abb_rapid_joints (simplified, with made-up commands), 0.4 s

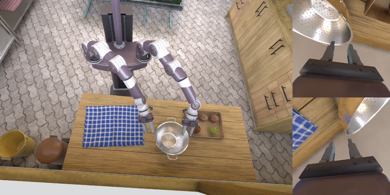R joints -39 57 16 64 57 -21 -4, 634 188 161, 80 25 -55, 10 84 53, 42. L joints 32 52 37 29 50 40 -71, 674 440 173, 68 -16 -72, 13 99 -9, 42. Torso joints 757. Camera 868 51 1208, -42 12 -90, 9 99 9
T_ROB_R: MoveAbsJ [-38.9,57.5,15.6,63.8,56.9,-21.3,-3.8], v10, fine, tool0;
T_ROB_R: g_MoveTo 42.4;
T_ROB_L: MoveAbsJ [31.7,51.5,36.6,29.2,50.2,39.6,-70.6], v10, fine, tool0;
T_ROB_L: g_MoveTo 41.8;
Set_torso [757.1];

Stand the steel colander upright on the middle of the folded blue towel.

T_ROB_R: MoveAbsJ [-41.1,65.9,10.5,58.3,59.4,-23.2,-4.3], v100, fine, tool0;
T_ROB_L: MoveAbsJ [33.4,59.9,31.8,22.6,49.5,42.1,-69.4], v100, fine, tool0;
Set_torso [760.8];
